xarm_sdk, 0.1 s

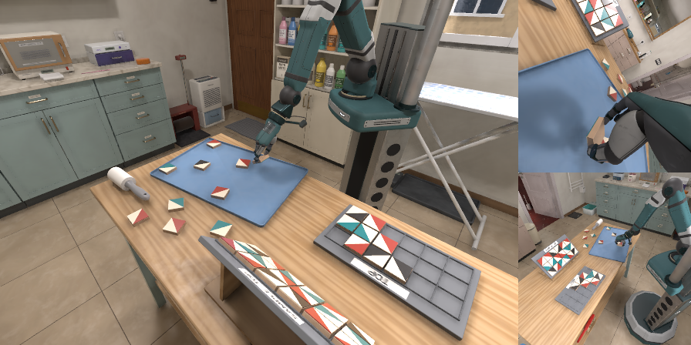R 493 198 62, 18 -19 -97, 72 69 0, 27, tips 15 18 124, 15 75 125, 6 45 63. Base. Camera 615 986 554, -12 -81 -58, -99 15 -1
arm.set_servo_cartesian([492.6, 198.4, 62.1, -179.8, 15.0, 133.7])
arm.set_gripper_position(240)
arm.move_thumb(15.3, 17.8, 124.2)
arm.move_index(15.4, 75.2, 125.2)
arm.move_middle(6.3, 44.7, 63.0)
base.move(0.0, 0.0, 0.0)

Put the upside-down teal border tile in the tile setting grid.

arm.set_servo_cartesian([493.8, 201.1, 64.7, -179.9, 9.6, 126.7])
arm.set_gripper_position(105)
arm.move_thumb(16.3, 35.1, 121.2)
arm.move_index(17.0, 59.1, 122.1)
arm.move_middle(6.3, 44.5, 63.2)
base.move(-0.1, 0.0, 0.0)
